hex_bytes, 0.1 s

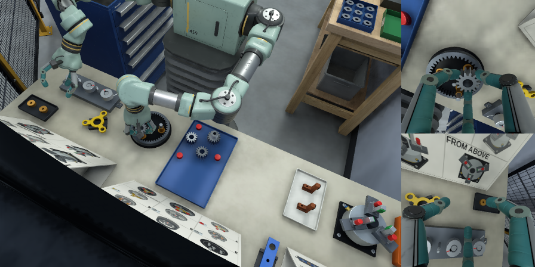R -458 735 631, -41 81 -42, -74 -3 67, 77, tips 0 -46 146, 40 23 146, -40 23 147. L -167 823 517, -1 100 5, -73 3 -68, 36, tips 0 23 145, 20 -13 145, -27 -16 146. Base. Camera 896, 6 85 52, 100 -7 0

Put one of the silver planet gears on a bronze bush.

80080080080080080075280080080080080080080080080080A8088228187EE804D8C800800800800800800800800800800800800
